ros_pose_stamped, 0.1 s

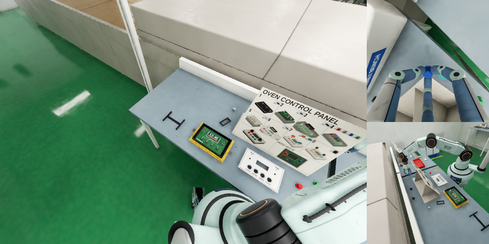R 366 -542 906, 10 9 -99, -94 33 -7, 15, tips 0 -15 146, 13 7 146, -14 8 146. Base. Camera 38 218 1536, 51 6 -86, 12 -99 0
pose: {position: {x: 0.3658, y: -0.5422, z: 0.9062}, orientation: {x: -0.577, y: 0.814, z: 0.008, w: 0.070}}
gripper: {position: 0.0146}
thumb: {thumb_x: 0.0000, thumb_y: -0.0147, thumb_z: 0.1457}
index: {index_x: 0.0133, index_y: 0.0075, index_z: 0.1461}
middle: {middle_x: -0.0138, middle_y: 0.0079, middle_z: 0.1457}
base: {forward: 0.0000, left: 0.0000, turn_left: 0.000}

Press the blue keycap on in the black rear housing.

pose: {position: {x: 0.3570, y: -0.5408, z: 0.9132}, orientation: {x: -0.590, y: 0.805, z: 0.007, w: 0.069}}
gripper: {position: 0.0000}
thumb: {thumb_x: 0.0000, thumb_y: -0.0049, thumb_z: 0.1408}
index: {index_x: -0.0005, index_y: 0.0004, index_z: 0.1383}
middle: {middle_x: -0.0008, middle_y: -0.0002, middle_z: 0.1378}
base: {forward: -0.0001, left: 0.0000, turn_left: 0.000}
